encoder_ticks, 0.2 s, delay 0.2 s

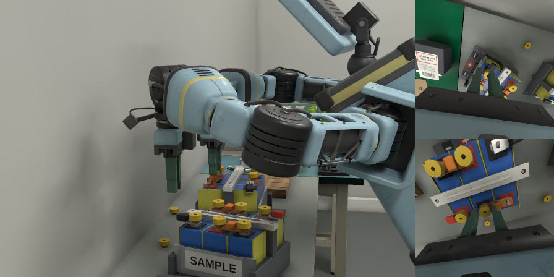R joints 129 8 -91 84 -84 91 -110, 515 19 142, 0 0 -100, -9 100 0, 30. L joints 138 73 -89 109 99 -103 48, 456 404 203, 0 0 -100, 18 -98 0, 16. Torso joints 330. Base. Camera -34 1432 511, 37 -91 -18, -93 -37 -2
3515,2144,1016,3001,1098,3083,801,30,3614,2876,1032,3286,3179,878,2591,16,330,0,0,2048

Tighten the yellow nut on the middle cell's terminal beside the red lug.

3531,2143,998,3000,1114,3069,1125,0,3615,2875,1032,3285,3180,876,2591,16,329,0,0,2048
